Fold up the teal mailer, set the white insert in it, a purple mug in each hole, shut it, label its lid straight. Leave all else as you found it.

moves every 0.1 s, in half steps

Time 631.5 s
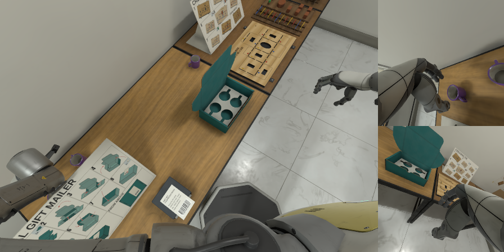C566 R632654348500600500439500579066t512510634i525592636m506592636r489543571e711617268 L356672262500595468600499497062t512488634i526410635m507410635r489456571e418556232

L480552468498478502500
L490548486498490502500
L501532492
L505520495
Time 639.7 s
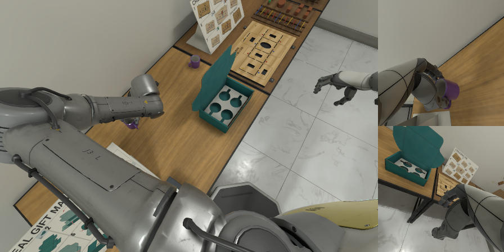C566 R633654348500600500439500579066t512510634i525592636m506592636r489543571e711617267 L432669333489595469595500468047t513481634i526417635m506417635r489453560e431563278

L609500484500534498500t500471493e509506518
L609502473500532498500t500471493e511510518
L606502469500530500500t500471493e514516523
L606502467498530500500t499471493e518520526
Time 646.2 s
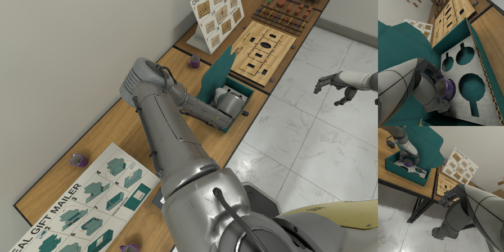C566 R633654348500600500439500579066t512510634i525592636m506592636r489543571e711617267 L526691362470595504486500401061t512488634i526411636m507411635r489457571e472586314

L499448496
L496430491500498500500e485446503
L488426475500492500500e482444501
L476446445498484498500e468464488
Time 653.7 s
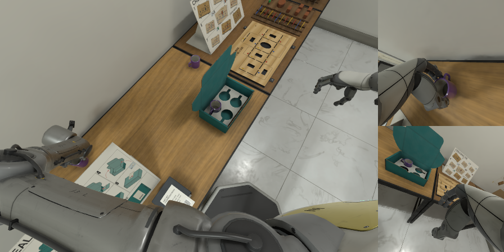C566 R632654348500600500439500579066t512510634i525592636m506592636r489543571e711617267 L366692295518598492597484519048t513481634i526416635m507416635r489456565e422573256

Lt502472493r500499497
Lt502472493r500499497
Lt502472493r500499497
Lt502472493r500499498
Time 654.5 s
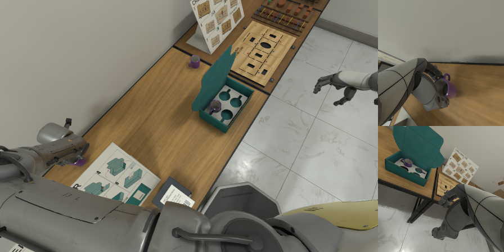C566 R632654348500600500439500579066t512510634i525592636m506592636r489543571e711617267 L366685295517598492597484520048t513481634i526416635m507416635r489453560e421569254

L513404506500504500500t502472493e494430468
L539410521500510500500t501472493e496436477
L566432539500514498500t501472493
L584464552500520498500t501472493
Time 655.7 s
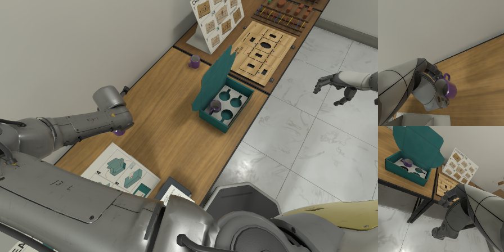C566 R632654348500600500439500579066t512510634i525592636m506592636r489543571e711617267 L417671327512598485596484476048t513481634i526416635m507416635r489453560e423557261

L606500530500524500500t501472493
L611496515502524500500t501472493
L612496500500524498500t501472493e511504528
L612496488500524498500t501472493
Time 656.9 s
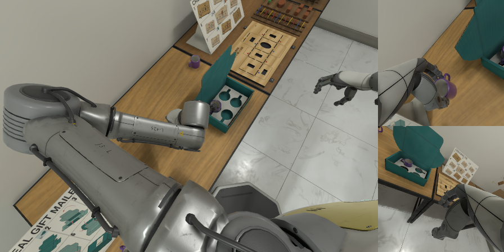C566 R633654348500600500439500579066t512510634i525592636m506592636r489543571e711616267 L489668320503598482570485430048t513481634i526416635m507416635r489453560e434567283

L611494484498524498500t500472493e551526566
L610492500498524498500t500472493e560524570
L606492520500526500500t500472493e568520572
L598494541500528500500t500472493e573510568
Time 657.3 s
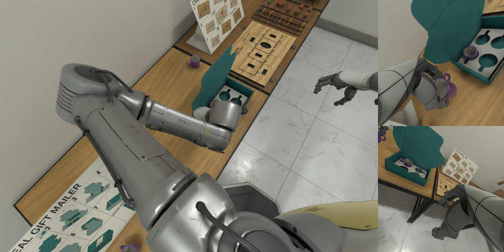C566 R633654348500600500439500579066t512510634i525592636m506592636r489543571e711617267 L513667322499598481555485418048t513481634i526416635m507416635r489453560e447573299

L591494560500526498500t500472493e572496562
L583494570500524498500t500472493
L575492579500524498500t500472493
L570494580500524498500t500472493
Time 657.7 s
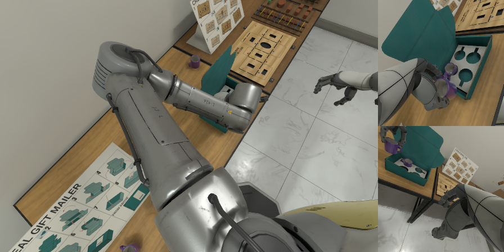C566 R633654348500600500439500579066t512510634i525592636m506592636r489543571e711617267 L531666339496598480538484409048t513481634i526416635m507416635r489453560e462572311

L570494582502522498500t500472493e568492539
L572494583502522498500t500472493
L570494582502524498500t500472493
L567500580502522498500t500472493
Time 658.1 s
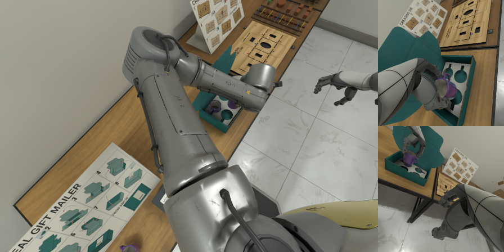C566 R633654348500600500439500579066t512510634i525592636m506592636r489543571e711617267 L547666357492598481522483404048t513481634i526416635m507416635r489453560e477571319

L559510576502520498500t500472493e563510522
L540532558502516498500t500472493e550526513
L519552538502510498500t500472493e534544504
L503558519t499472493e519548497
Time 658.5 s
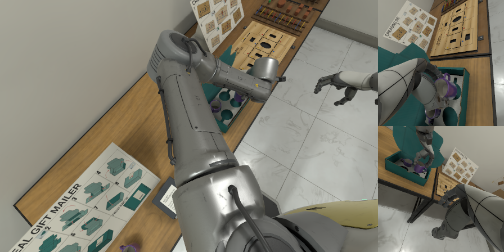C566 R633654348500600500439500579066t512510634i525592636m506592636r489543571e711617267 L555674369490598482512483402048t513481634i526416635m507416635r489453560e489576323

L495550507t499472493e511540496
L492530501t499472493e505524497
Lt499472493
Lt499472493
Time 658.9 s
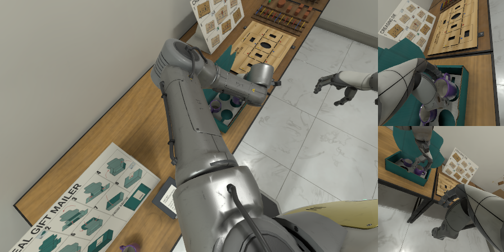C566 R633654348500600500439500579066t512510634i525592636m506592636r489543571e711617267 L554680370491598483512484402048t513481634i526416635m507416635r489453560e490581322

Lt499472493
Lt499472493
Lt499472493
L496498499t499472493
L494498497t499472493
Lt499472493
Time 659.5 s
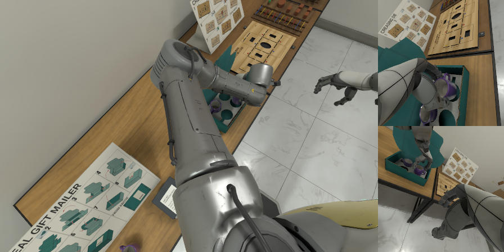C566 R633654348500600500439500579066t512510634i525592636m506592636r489543571e711617267 L554680370491598483512484402048t513481634i526416635m507416635r489453560e490581322

Lt499472493
Lt499472493
Lt499472493
L498502500t499472493
L494514499t499472493
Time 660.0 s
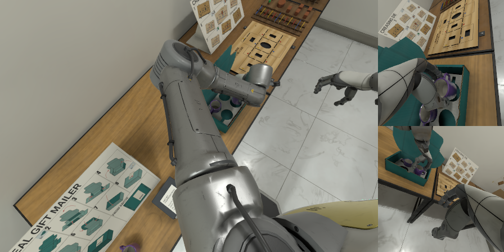C566 R633654348500600500439500579066t512510634i525592636m506592636r489543571e711617267 L553681370491598483512484402048t513481634i526416635m507416635r489453560e490582322

L494522497502500500500t499472493
L496524497t499472493
L497524495t499472493
L498524498t499472493
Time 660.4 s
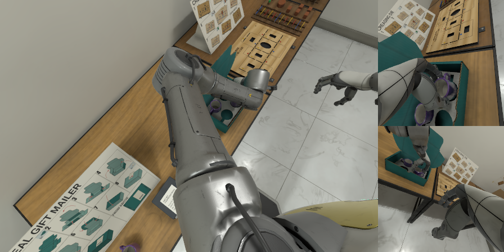C566 R633654348500600500439500579066t512510634i525592636m506592636r489543571e711617267 L553687370491598483512485402048t513481634i526416635m507416635r489453560e490586321

L498524498t499472493
L498524498t499472493
L498518498t498472493
Lt498472493
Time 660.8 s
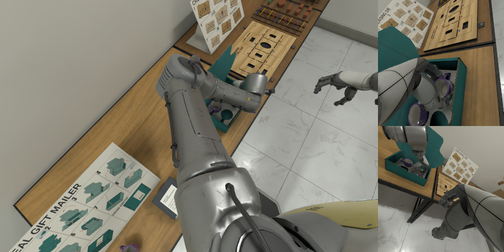C566 R633654348500600500439500579066t512510634i525592636m506592636r489543571e711617267 L553692370491598483512485402048t513481634i526416635m507416635r489453560e492590320

L498500498t498472493
Lt498472493m500514496
Lt498472493
Lt499484497i499509499m500508498
Lt500498500i500501500m500501500
Lt500501500i500499500m500499500
hold
Lt500499500i500498500m500499500
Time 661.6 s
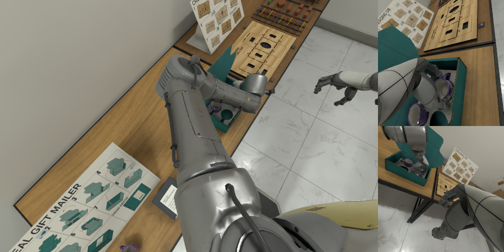C566 R633654348500600500439500579066t512510634i525592636m506592636r489543571e711617267 L553692370491598484512485402053t513484634i526415635m507415635r489453560e491591320

Lt500499500i500498500m500499500
Lt500503500i500494500m500495500
Lt499505500i500492500r500502505
Li500491500m500497500r500503507
Lt500502500r500503507
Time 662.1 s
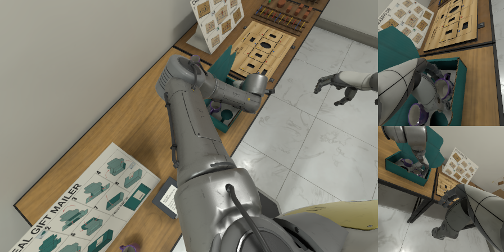C566 R633654348500600500439500579066t512510634i525592636m506592636r489543571e711617267 L553691370491598484512485402062t512489634i526410635m507410635r489456566e491591320

Lt500499500i500494500r500501505
Lt500499500r500500504
hold
Li500496501
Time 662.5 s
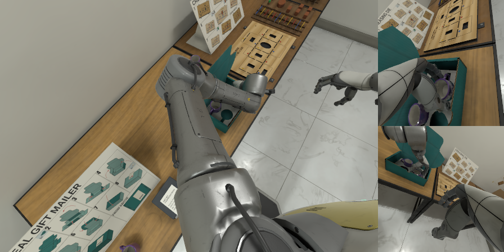C566 R633654348500600500439500579066t512510634i525592636m506592636r489543571e711617267 L553691370491598484512485402062t512488634i525408635m507410635r489456571e491591320

L496492497e505488505
L496470497
L498446498i500501500
L495424493i500505500
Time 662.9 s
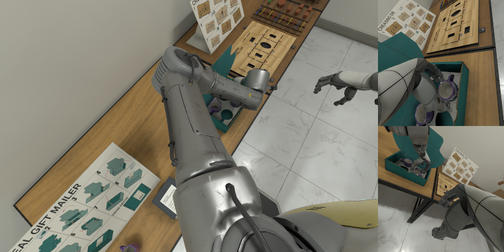C566 R633654348500600500439500579066t512510634i525592636m506592636r489543571e711617267 L553684370491598484512485402063t512488634i525406636m507410635r489456571e490585321

L484420477502496500500i500505500e467444502
L466428451507492497500e447452492
L450444432509490496500e427470478
L440458420511488494500e420486469
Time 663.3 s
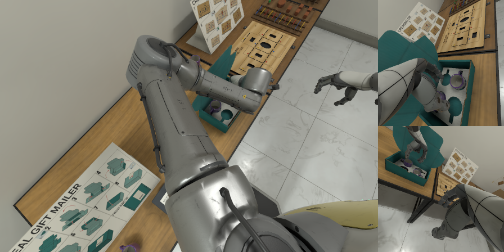C566 R633654348500600500439500579066t512510634i525592636m506592636r489543571e711617267 L545669359494599490517491402061t512488634i525410636m507410635r489456571e478576319

L438466415511486494500e425492466
L442470416511486494500e430500462
L449472425509486496500e441502465
L458480439507490495500e456498472
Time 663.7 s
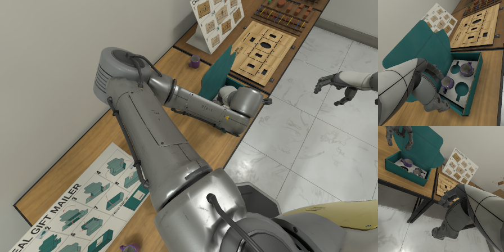C566 R633654348500600500439500579066t512510634i525592636m506592636r489543571e711617267 L534663342499600499527499404061t512488634i525410636m507410635r489456571e462575310

L473486460505494497500e473500481
L487494481
hold
hold
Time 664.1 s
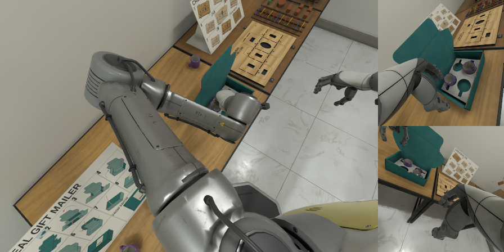C566 R633654348500600500439500579066t512510634i525592636m506592636r489543571e711617267 L532662339500600500529500404061t512488634i525410636m507410635r489456571e458575308

hold
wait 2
L499500496
hold
hold
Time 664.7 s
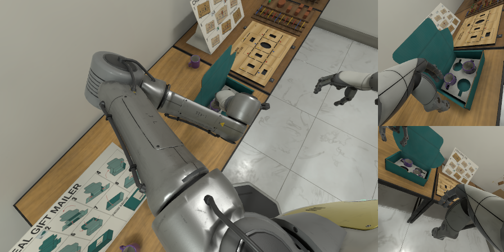C566 R633654348500600500439500579066t512510634i525592636m506592636r489543571e711617267 L532662339500600500529500404061t512488634i525410636m507410635r489456571e458575308

hold
B499499503
B497494513
B493487528
L501498496 B490480542
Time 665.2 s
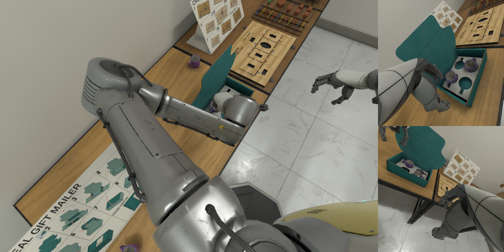C566 R629654349500600500436500576066t512510634i525592636m506592636r489543571e712617272 L529662336501600500533499406061t512488634i525410636m507410635r489456571e457575301

B488475553
B486470562
B484467569
B484467571
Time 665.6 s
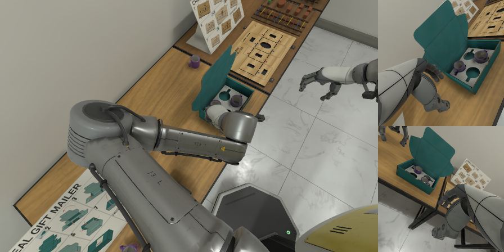C566 R618654353500600500423500563066t512510634i525592636m506592636r489543571e713617292 L522662321500600500550500413061t512488634i525410636m507410635r489456571e457575275

B485469568
B486471562
B488475552
B491481540
